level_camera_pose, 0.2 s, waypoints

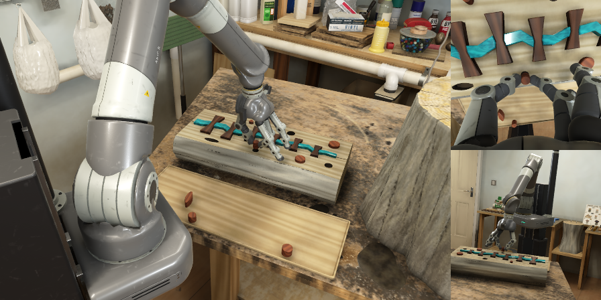R 98 643 986, 11 99 10, 81 -3 -59, 14, tips 0 -21 175, 30 94 176, 0 17 178, -30 102 174. Base. Camera 794, 0 57 82, 100 0 0
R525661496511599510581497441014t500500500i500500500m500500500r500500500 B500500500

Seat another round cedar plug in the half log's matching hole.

R525663496511599510581497441000t500509497m500487495r500506495
